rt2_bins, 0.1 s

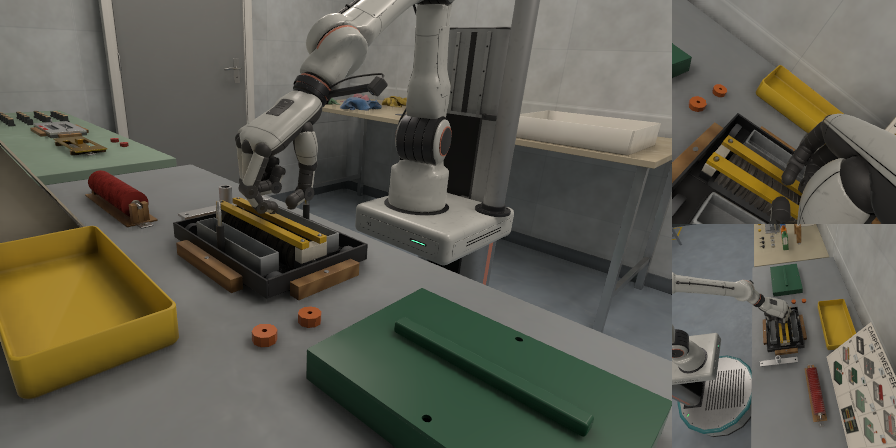R 590 111 895, 0 1 -100, 100 -2 0, 7, tips 25 46 155, 25 87 156, 9 62 105, -14 57 94, -31 55 85. Camera 1016 686 1145, -65 -67 -35, -73 68 4

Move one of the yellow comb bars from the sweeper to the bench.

0 128 128 124 128 128 128 242 128 128 128 128 128 128 128 128 128 128 128 128 128 128 128
